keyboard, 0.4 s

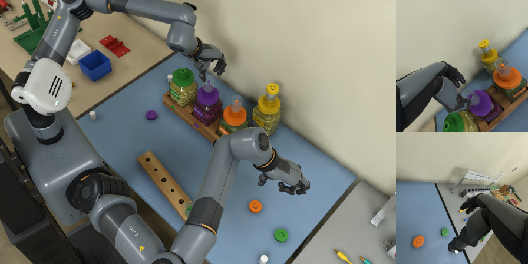R 239 956 524, -1 100 -2, 99 0 -15, 85, tips 17 -4 124, 28 97 125, 6 98 124, -13 40 66. L 56 948 933, 1 100 0, -81 1 -59, 42, tips 17 -18 124, 26 -76 125, 6 -76 124, -13 -40 66. Base. Camera 1207, 1 81 59, 100 -1 0

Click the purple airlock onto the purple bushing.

L> a4 f1 s4
